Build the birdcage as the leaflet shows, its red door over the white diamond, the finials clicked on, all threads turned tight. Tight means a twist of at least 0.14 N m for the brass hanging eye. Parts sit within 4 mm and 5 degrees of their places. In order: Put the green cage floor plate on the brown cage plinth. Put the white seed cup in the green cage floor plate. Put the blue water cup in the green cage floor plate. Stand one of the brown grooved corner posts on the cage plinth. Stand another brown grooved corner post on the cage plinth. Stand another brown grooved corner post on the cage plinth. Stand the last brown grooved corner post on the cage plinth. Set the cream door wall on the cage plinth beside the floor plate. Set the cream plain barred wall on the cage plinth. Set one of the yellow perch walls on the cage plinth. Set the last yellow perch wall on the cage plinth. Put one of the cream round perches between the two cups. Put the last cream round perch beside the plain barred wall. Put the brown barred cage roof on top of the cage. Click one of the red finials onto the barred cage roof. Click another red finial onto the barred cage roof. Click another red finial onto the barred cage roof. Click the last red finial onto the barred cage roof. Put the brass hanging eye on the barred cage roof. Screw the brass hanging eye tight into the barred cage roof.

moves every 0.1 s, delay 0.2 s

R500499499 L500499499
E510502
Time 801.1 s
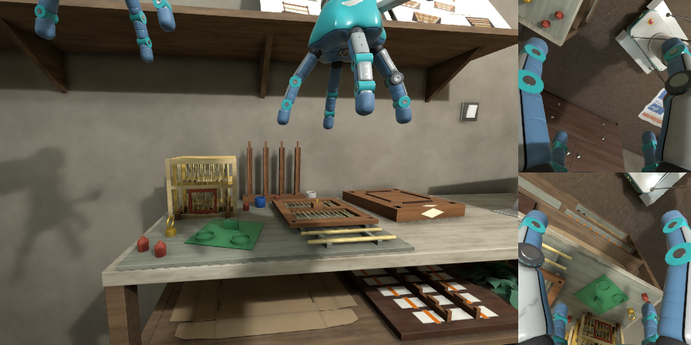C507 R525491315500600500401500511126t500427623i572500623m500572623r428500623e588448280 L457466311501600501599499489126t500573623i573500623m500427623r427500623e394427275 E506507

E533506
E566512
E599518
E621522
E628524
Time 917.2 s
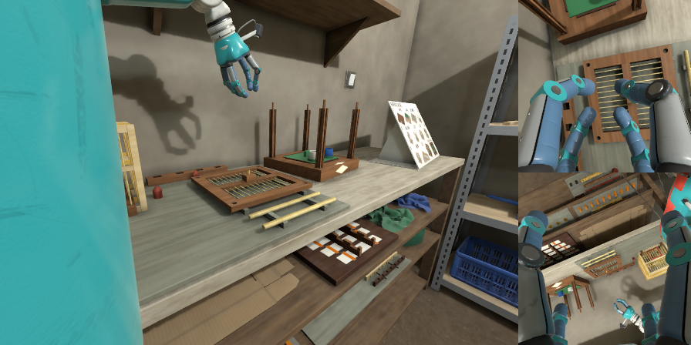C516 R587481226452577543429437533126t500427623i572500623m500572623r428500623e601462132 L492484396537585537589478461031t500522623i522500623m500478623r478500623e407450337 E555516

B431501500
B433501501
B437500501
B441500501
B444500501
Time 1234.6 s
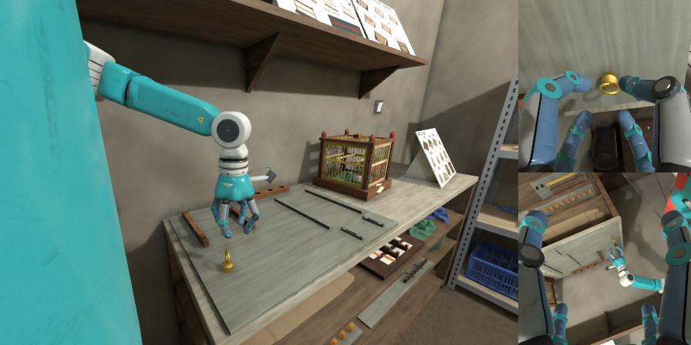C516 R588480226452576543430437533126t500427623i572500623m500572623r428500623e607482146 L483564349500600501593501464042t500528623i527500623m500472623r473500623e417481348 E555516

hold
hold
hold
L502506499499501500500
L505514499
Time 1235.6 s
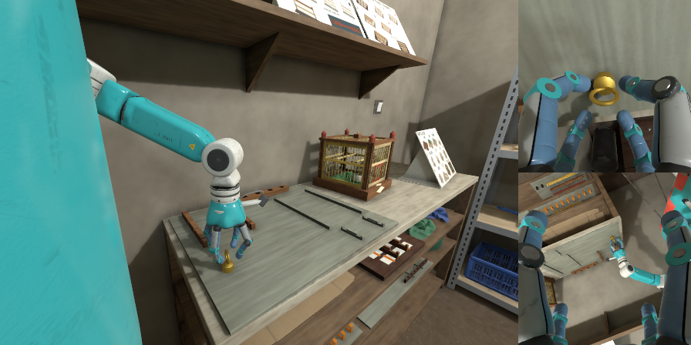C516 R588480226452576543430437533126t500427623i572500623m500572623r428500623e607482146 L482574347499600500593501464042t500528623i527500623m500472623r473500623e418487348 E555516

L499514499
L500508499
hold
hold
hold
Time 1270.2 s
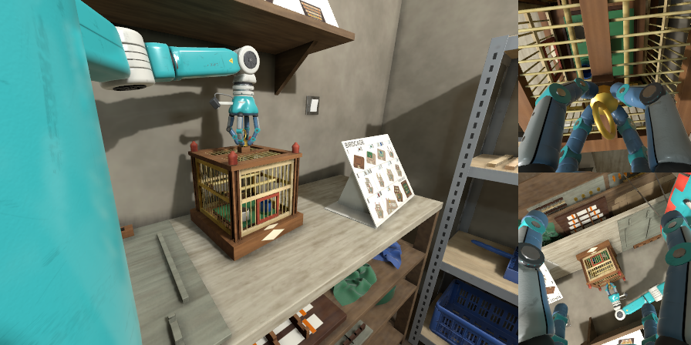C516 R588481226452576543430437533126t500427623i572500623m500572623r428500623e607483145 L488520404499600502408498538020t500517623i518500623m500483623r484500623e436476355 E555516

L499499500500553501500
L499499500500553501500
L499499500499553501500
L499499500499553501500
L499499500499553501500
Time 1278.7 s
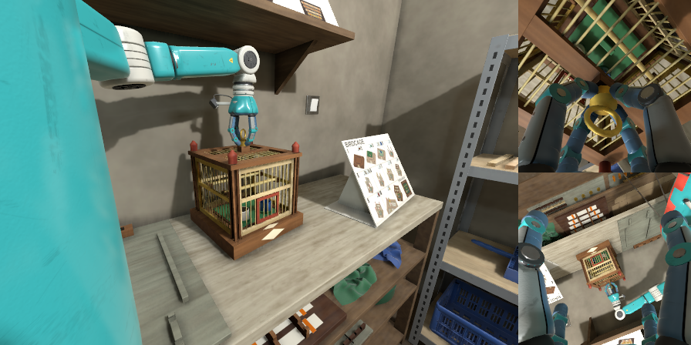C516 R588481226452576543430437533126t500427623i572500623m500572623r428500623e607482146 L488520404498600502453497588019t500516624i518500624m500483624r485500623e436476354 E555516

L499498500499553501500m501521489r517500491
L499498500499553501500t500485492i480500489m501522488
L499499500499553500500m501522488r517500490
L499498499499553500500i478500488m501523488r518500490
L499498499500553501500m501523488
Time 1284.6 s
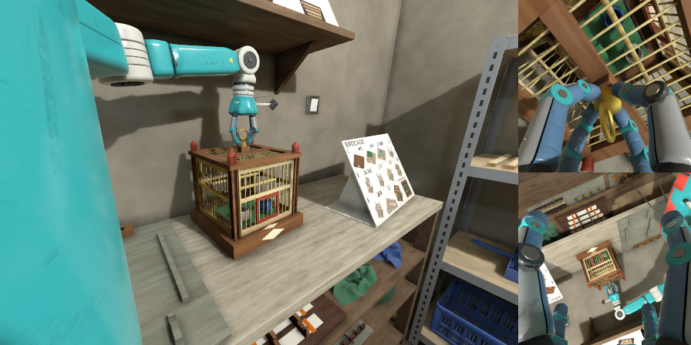C516 R588481226452576543430437533126t500427623i572500623m500572623r428500623e607483146 L488520404499600502566503425020t500519622i515500622m500485623r481500622e435475354 E555516

L499498499499547501500i487500493m500515491r520500490
L497499499499547501500i490501495m499513493
L496499499500548501500t500489494i492501496m499516491r522501490
L496499500500546501500i493501496m499518490r523501489
L498499501499532500500i490501495m498519490
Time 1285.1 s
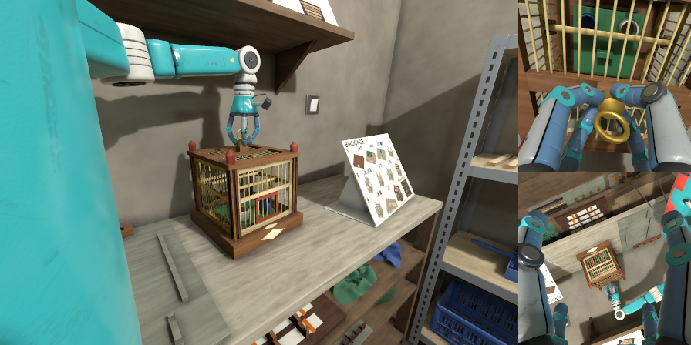C516 R588481226452576543430437533126t500427623i572500623m500572623r428500623e607483146 L488520404498600502486502401018t500516622i510500620m500485622r477500623e435475355 E555516

L498499501500513500500i491501495m498515492r525501487
Li492501496m497513493r523501489
Li493501496m497513493r523501489
Lt500490495i494501497m497512494r520501491
Lt500496498i497500499m499505498r509500497
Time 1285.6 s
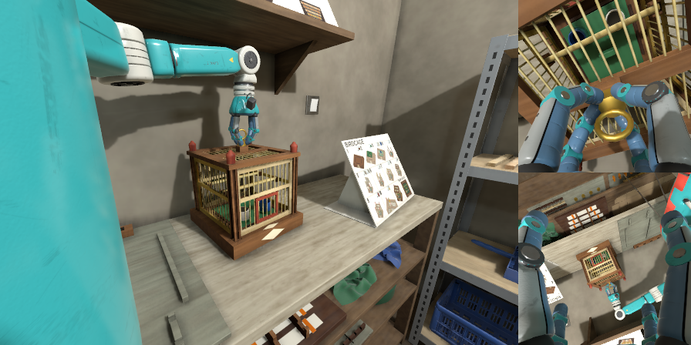C516 R588481226452576543430437533126t500427623i572500623m500572623r428500623e607483146 L488520404499600502451501413017t500518622i511500621m500487622r477500624e435475354 E555516

Lt500501500i501500500m500499500r499500500
Lt500502500i502500500m500498500r498500500
Lt500503500i503500500m500497500r497500500
Lt500503500i504500500m500496500r496500500
Lt500508500i513500501m500488500r494500499
L498499500t500509500i516500501m500488500r497500499
Lt500506501i516500502m500490501r499500500
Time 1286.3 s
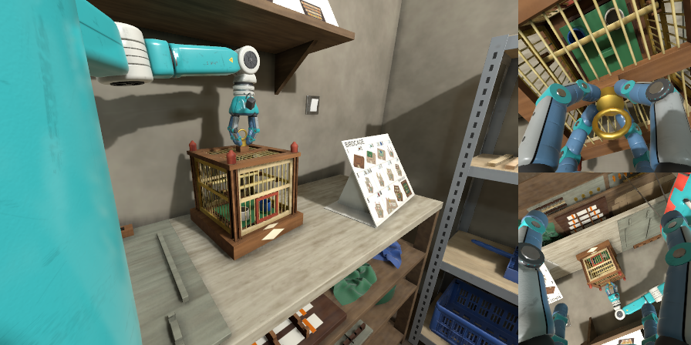C516 R588481226452576543430437533126t500427623i572500623m500572623r428500623e607483146 L488520404499600503451502413028t500524623i517500621m500482622r472500624e435474354 E555516

Lt500501500i509500501
Lt500499500i502500501
Lt500499500i498500500
hold
L500496499502500502500m500499500
L500493499506500504500
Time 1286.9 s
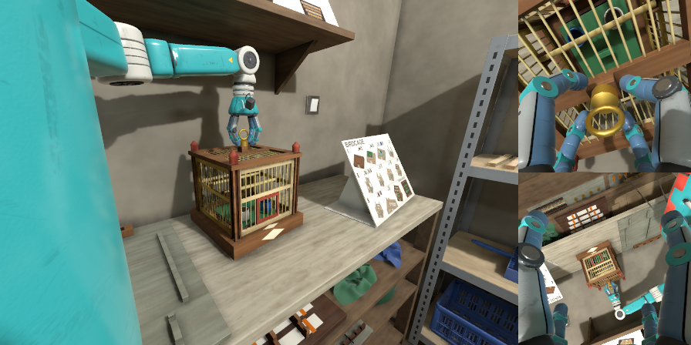C516 R588481226452576543430437533126t500427623i572500623m500572623r428500623e607483146 L488520404499600503451502413043t500529623i530500623m500472623r471500623e435474354 E555516

L500491499508500505500
L499491499508500506500
L499491499508500506500
L500491499508500506500
L500491499508500506500
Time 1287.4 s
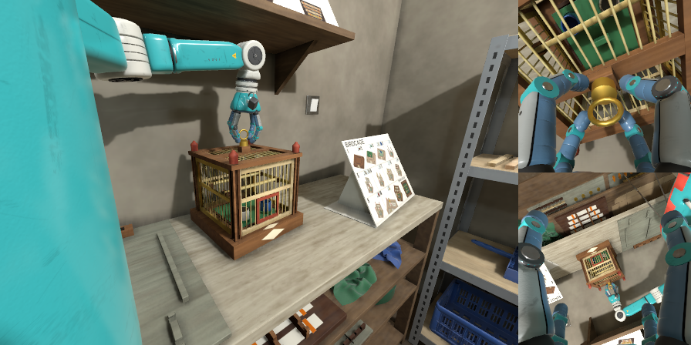C516 R588481226452576543430437533126t500427623i572500623m500572623r428500623e607483146 L488516404489598516450508414044t500529623i529500623m500471623r471500623e435472354 E555516

L500491499509500506500
L499490499509500506500
L499490499508500506500
L500491499508500506500
L501492499508500506500
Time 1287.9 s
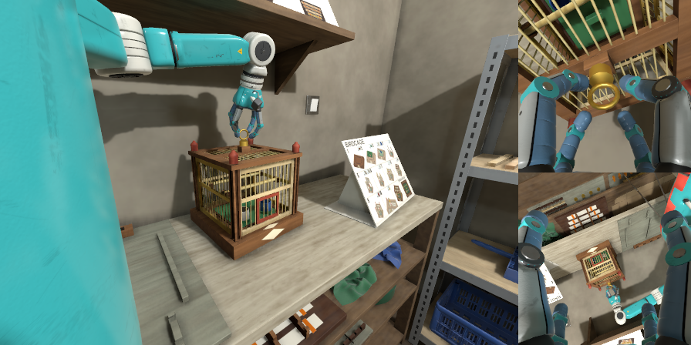C516 R588481226452576543430437533126t500427623i572500623m500572623r428500623e607483146 L488511404478593531449516416044t500529623i529500623m500471623r471500623e436471354 E555516

L506492498508500505500
L514492497507500505500
L528495495504500503500
L543498494e540501504
L550499494e545495501
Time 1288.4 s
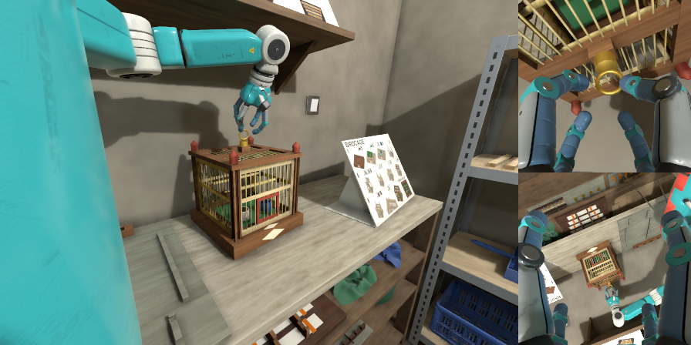C516 R588481226452577543430437533126t500427623i572500623m500572623r428500623e608483146 L495508403470586542447522418044t500529623i529500623m500471623r471500623e443472356 E555516

L550498493e546492498
L549497493501500500500e547496495
L549496493e550499492
L545490490e547495489
L541479487e543486486
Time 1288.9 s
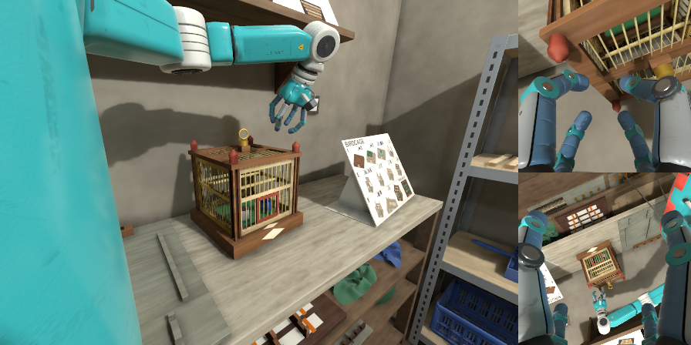C516 R588480226452577543430437533126t500427623i572500623m500572623r428500623e607482146 L522507400470585543447522418044t500529623i529500623m500471623r471500623e470469354 E555516

L530468484e529475485
L518461483e519468487
L510464485e512472489
L507471488e508477490
L503483493
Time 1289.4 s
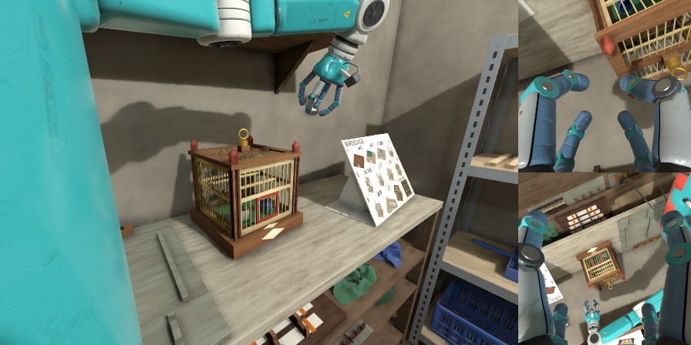C516 R588480226452576543430437533126t500427623i572500623m500572623r428500623e607482146 L537492392470585543447523418044t500529623i529500623m500471623r471500623e485457346 E555516

hold
hold
hold
L500498499
hold
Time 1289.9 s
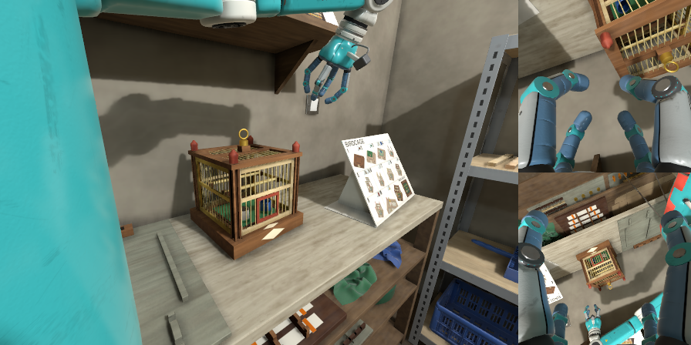C516 R588480226452576543430437533126t500427623i572500623m500572623r428500623e607482146 L538488390470585543447523418044t500529623i529500623m500471623r471500623e486453345 E555516

hold
hold
hold
hold
hold
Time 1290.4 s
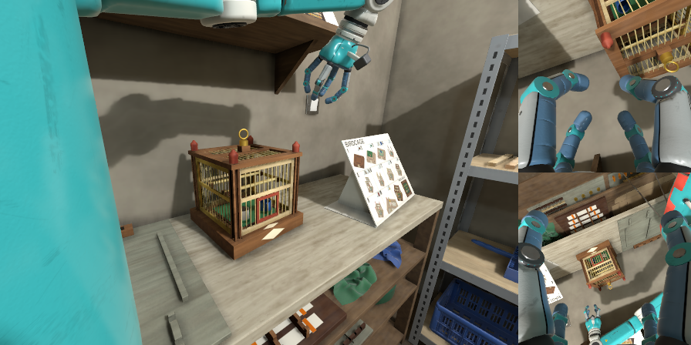C516 R588480226452576543430437533126t500427623i572500623m500572623r428500623e607482146 L538488390470585543447523418044t500529623i529500623m500471623r471500623e486453345 E555516

hold
hold
hold
hold
hold
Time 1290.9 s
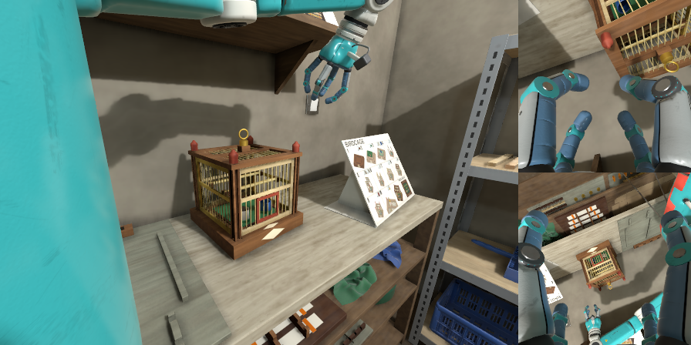C516 R588480226452576543430437533126t500427623i572500623m500572623r428500623e607482146 L538488390470585543447523418044t500529623i529500623m500471623r471500623e486453345 E555516

done
